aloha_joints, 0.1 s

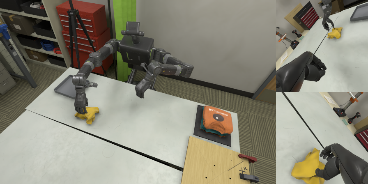R joints 116 4 -86 19 91 -72 -4, 777 -127 105, -16 -5 -99, 93 33 -17, 42, tips 15 18 125, 21 75 126, 4 75 125, -13 76 122, -28 77 109. L joints 122 53 -80 97 94 -76 15, 583 211 191, -4 0 -100, -85 53 3, 0, tips 14 -44 123, 22 -52 126, 4 -50 125, -13 -51 121, -27 -53 110. Torso joints 105. Base. Camera 1309 436 1026, -65 -22 -73, -34 94 2
[2.137, 0.918, -1.392, 1.689, 1.646, -1.335, 0.261, 0.00, 0.014, -0.044, 0.123, 0.022, -0.052, 0.126, 0.004, -0.050, 0.125, -0.013, -0.051, 0.121, -0.027, -0.053, 0.110, 2.016, 0.069, -1.503, 0.332, 1.586, -1.253, -0.076, 0.44, 0.015, 0.018, 0.125, 0.021, 0.075, 0.126, 0.004, 0.075, 0.125, -0.013, 0.076, 0.122, -0.028, 0.077, 0.109, 0.105, 0.000, 0.000, 0.000]

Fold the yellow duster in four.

[2.137, 0.917, -1.392, 1.689, 1.646, -1.335, 0.262, 0.00, 0.014, -0.046, 0.122, 0.021, -0.049, 0.125, 0.004, -0.049, 0.125, -0.013, -0.051, 0.121, -0.027, -0.053, 0.110, 2.010, 0.039, -1.501, 0.261, 1.583, -1.247, -0.114, 0.44, 0.015, 0.018, 0.124, 0.022, 0.076, 0.126, 0.004, 0.075, 0.125, -0.013, 0.075, 0.122, -0.028, 0.078, 0.109, 0.105, 0.000, 0.000, 0.000]
